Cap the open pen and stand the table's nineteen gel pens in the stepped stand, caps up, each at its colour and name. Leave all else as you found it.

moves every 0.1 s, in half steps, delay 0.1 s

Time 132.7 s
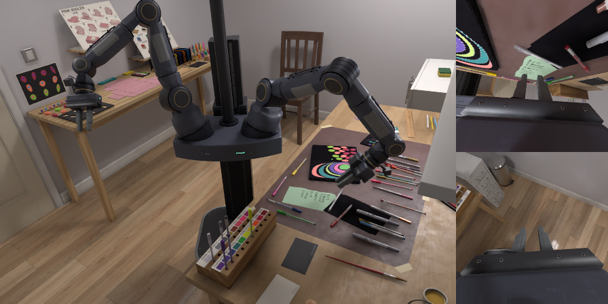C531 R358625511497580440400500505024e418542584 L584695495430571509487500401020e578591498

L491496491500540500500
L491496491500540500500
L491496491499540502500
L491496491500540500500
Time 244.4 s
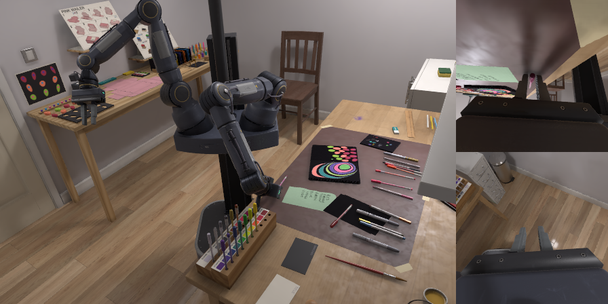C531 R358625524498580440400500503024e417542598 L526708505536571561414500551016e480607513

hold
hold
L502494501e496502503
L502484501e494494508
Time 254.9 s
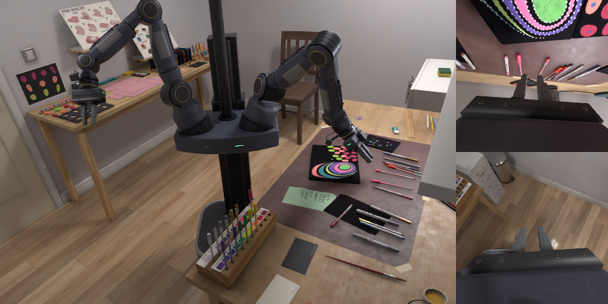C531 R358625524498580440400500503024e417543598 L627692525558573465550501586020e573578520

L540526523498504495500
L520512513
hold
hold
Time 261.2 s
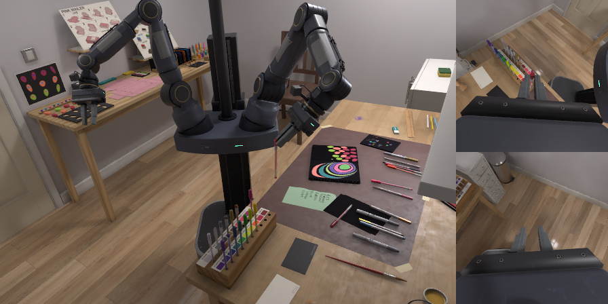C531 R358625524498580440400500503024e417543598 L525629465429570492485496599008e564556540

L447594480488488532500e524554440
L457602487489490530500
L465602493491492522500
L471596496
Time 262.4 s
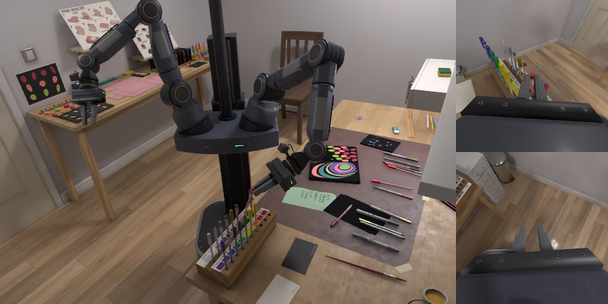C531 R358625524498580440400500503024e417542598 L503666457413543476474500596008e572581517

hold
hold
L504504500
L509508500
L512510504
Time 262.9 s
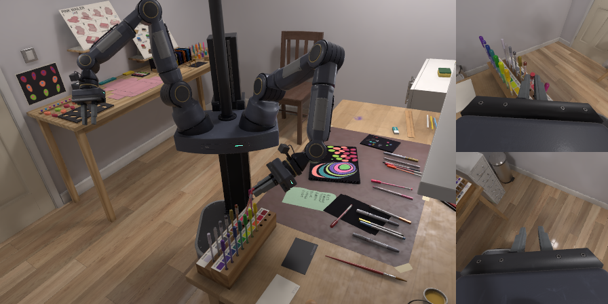C531 R358625524498580440400500503024e417542598 L504667456413543476474500597008e572581517

L509508505
L501506503501500498500
L496504500501500494500
L486500497503500486500
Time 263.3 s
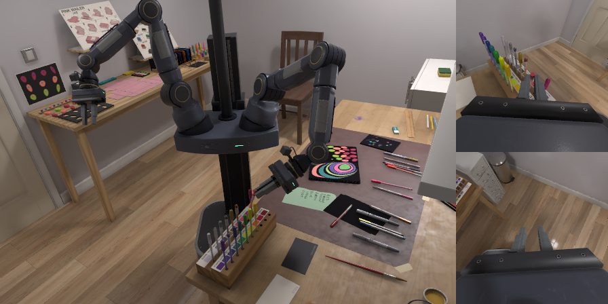C531 R358625524498580440400500503024e417542598 L505669457413544476474500597008e573582517

L479498496506500480500
L471500494508500472500
L467504494507500470500
L466508492507500470500
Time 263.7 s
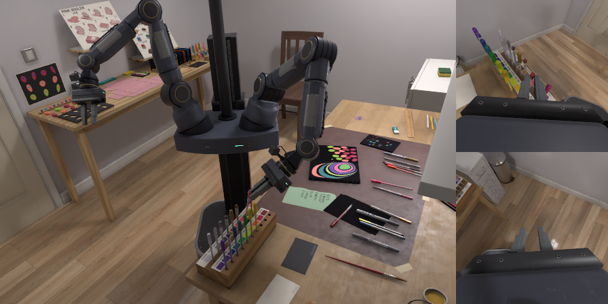C531 R358625524498580440400500503024e417542598 L500669455421558479474500597008e566577516

L472514492507498474500
L479518496505498482500
L489518499503500490500
L497514501
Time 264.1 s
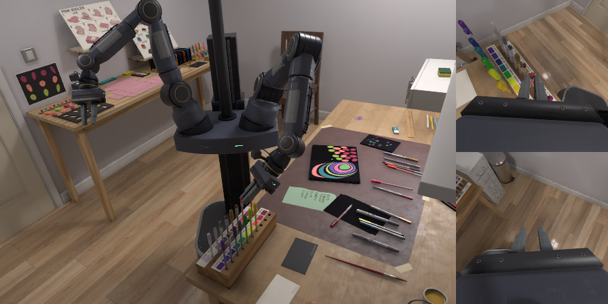C531 R358625524498580440400500503024e417542598 L495673454432571481473500596008e554573514

L499506502
hold
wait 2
L499500502500500500500
L500500500500500500512
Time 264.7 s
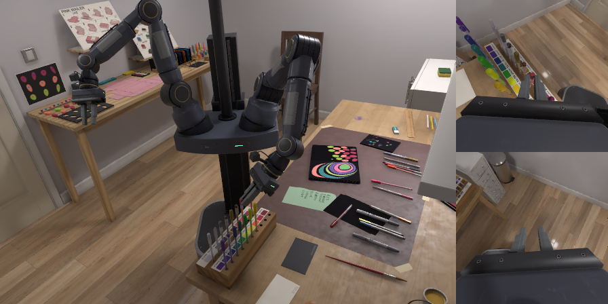C531 R358625524498580440400500503024e417542598 L495674454432571482474500596008e553574513

hold
hold
L501498503
L511484506
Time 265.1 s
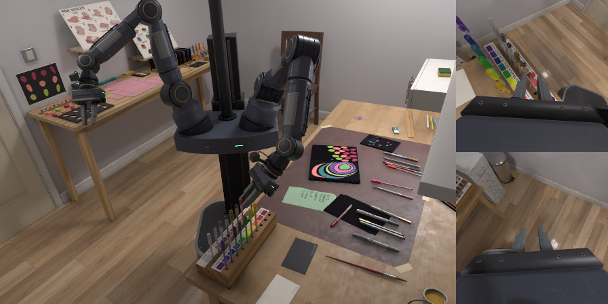C531 R358625524498580440400500503024e417542598 L495674454432571482474500597020e552574513

L527460509
L551444519499502493500e502452544
L575442530498506481500e496440556
L592456541497512471500e497444559
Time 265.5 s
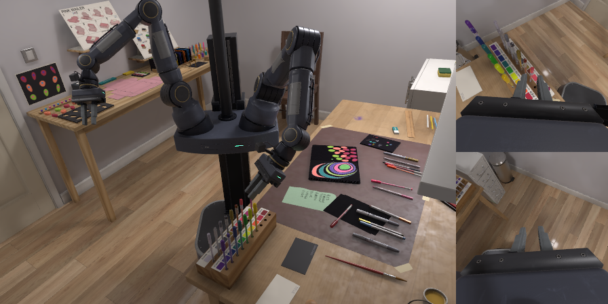C531 R358625524498580440400500503024e417543598 L500668455433572482474501597020e553568518

L604478547495514466500e498452555
L608496552496514464500
L608504552497516462500
L611508551495516461500
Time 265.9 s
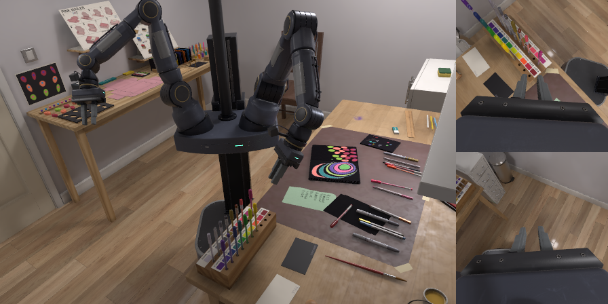C531 R358625524498580440400500503024e417542598 L523662466452587485485509598020e553558530

L610508552495514461500
L608508552497514462500
L607506551497516462500
L608508552495516461500
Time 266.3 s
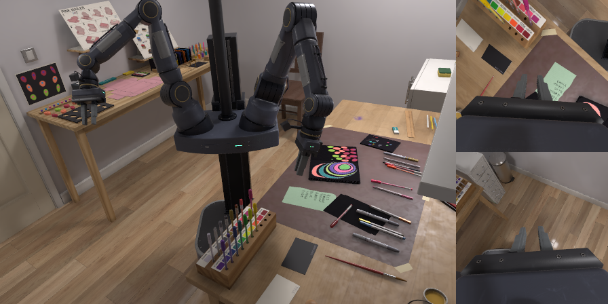C531 R358625524498580440400500503024e417542598 L546664476476596486499514599020e554553539

L607506551494514463500
L610506552495514461500e494486529
L608506552495514461500
L605510550497514462500
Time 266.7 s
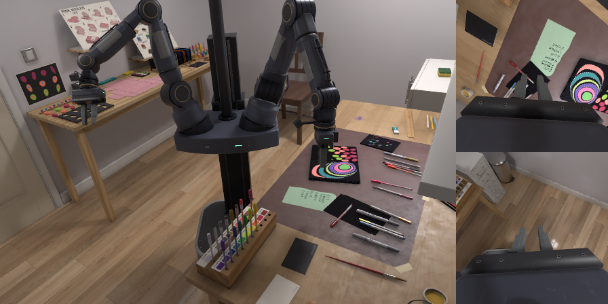C531 R358625524498580440400500503024e417542598 L566665485497599484512516598020e555549546

L605516550497514462500
L603524549495514461500
L601534548494514463500
L598544546495514461500
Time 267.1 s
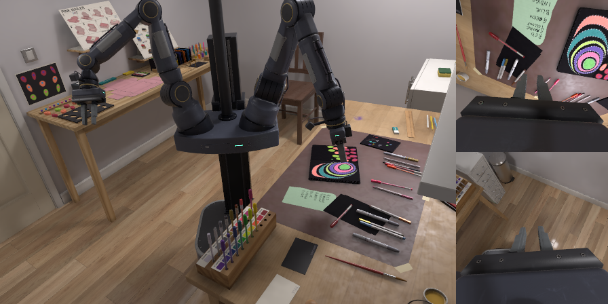C531 R358625524498580440400500503024e417542598 L590670497524595479528514595020e554549547

L594552544495514461500
L589560541495514461500e464580364
L585568540495514461500e476616350
L577570538496514464500e487646356
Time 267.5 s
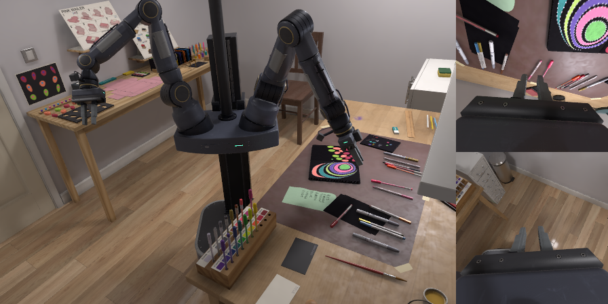C531 R358625524498580440400500503024e417542598 L607680505543586473539509592020e549558527

L568574533495512466500e498664373
L556564527497510471500
L541550521498506481500
L526532516498504490500
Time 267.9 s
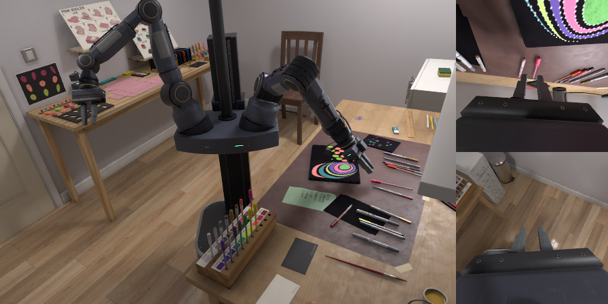C531 R358625524498580440400500503024e417542598 L622695512560572466549500587020e549588503

L512514508
hold
hold
L506512497500498500496
L513524493
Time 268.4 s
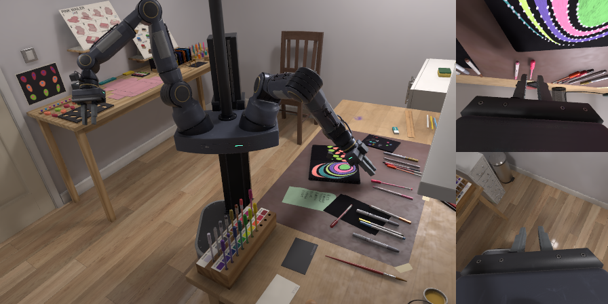C531 R358625524498580440400500503024e417542598 L624698513562571465550500587020e551597500

L514534494
L510534498
L504528500
L502520501
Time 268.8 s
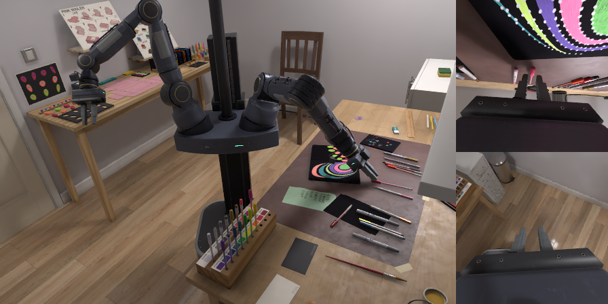C531 R358625524498580440400500503024e417542598 L627704511562571466549499587016e553603498

L500510500
hold
hold
L499498502500500500484
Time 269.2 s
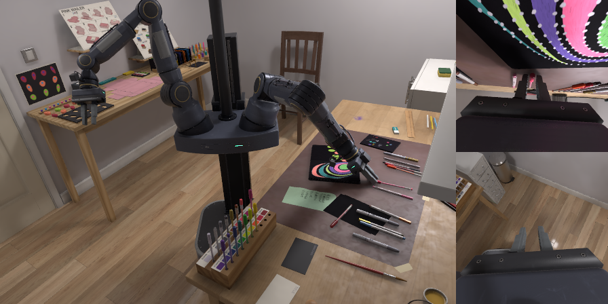C531 R358625524498580440400500503024e417542598 L627707511562571466549499587016e553607498

hold
hold
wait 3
L501498503
L501490503
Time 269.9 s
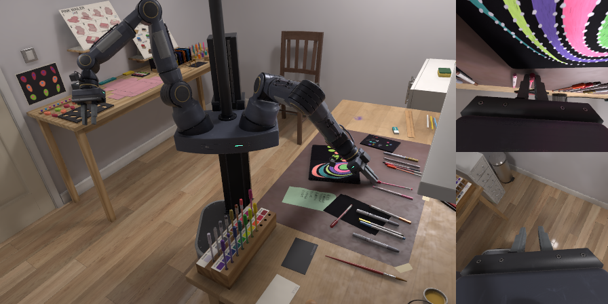C531 R358625524498580440400500503024e417542598 L627707511562571466549499587010e553606497

L501478503
L499462502
L499452502
L499464502
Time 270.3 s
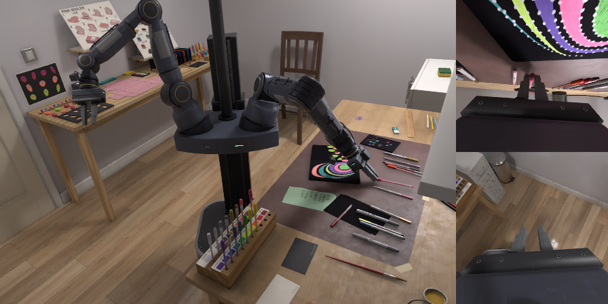C531 R358625524498580440400500503024e417542598 L627703511562571466549499587010e553602498

hold
hold
hold
hold
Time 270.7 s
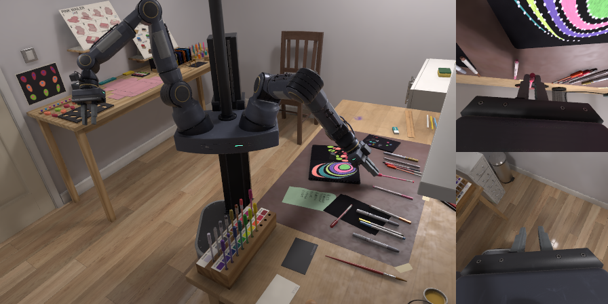C531 R358625524498580440400500503024e417542598 L627699511562571466549499587010e552597500

L489472494503500508500
L477444488507498517500e499384554
L465424484510498523500e502346587
L461418484513500527500e507344614
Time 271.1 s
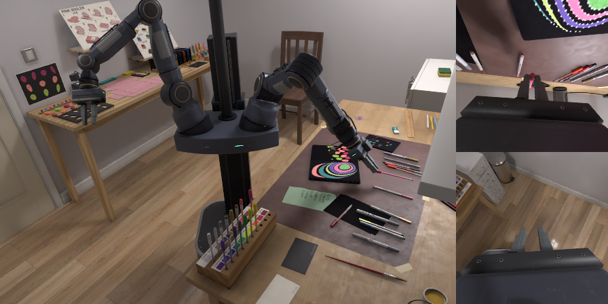C531 R358625524498580440400500503024e417543598 L624692510557576469548500588010e552587504

L463422485514500525500e524360636
L468430488513500523500
L472432488510500521500
L473422486511498522500e562442663
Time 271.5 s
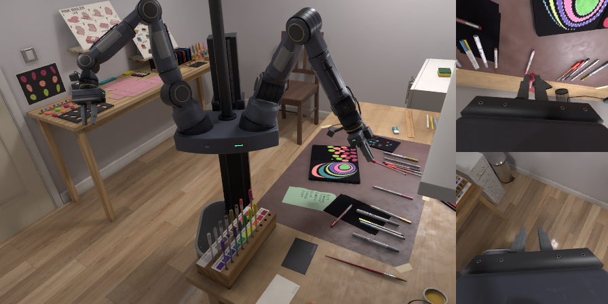C531 R358625524498580440400500503024e417542598 L616676506542587476548501588010e556558531

L462406483513498527500
L447400477515500532500
L437402470517500533500
L429412463518500534500
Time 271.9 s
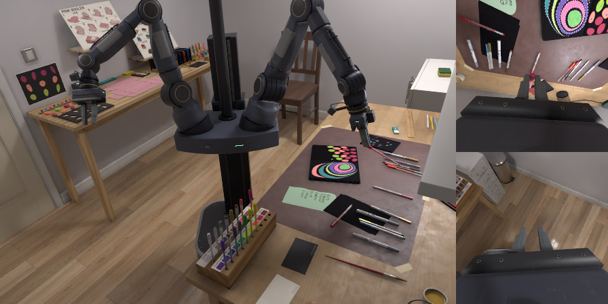C531 R358625525498580440400500503024e417543598 L608657502525596485547502588010e565549560

L422418460517500536500
L416424454517498536500
L410434451517498536500
L406446447518498534500
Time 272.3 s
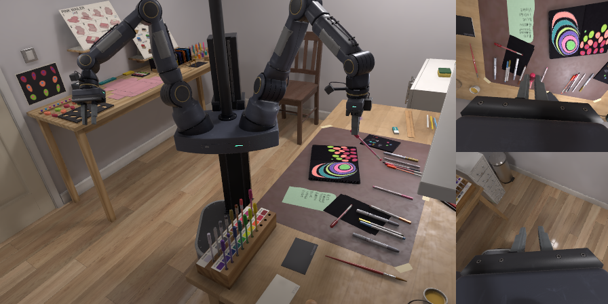C531 R358625524498580440400500503024e417543598 L594642495504600495547502588010e564548561

L401456442518500534500
L402468441517500533500
L399474439517498533500
L397480438517498533500
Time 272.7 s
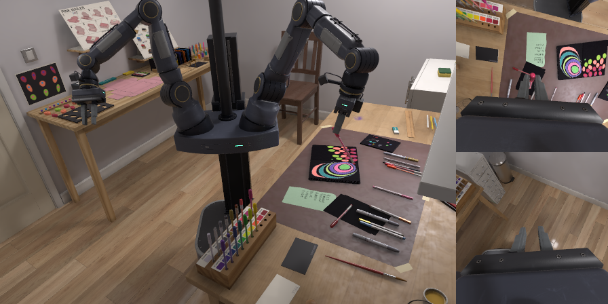C531 R358625524498580440400500503024e417543598 L572631481477597509545502589010e564551549

L397484438517498533500
L397488438516498535500
L397486438516498535500
L398488441517500533500
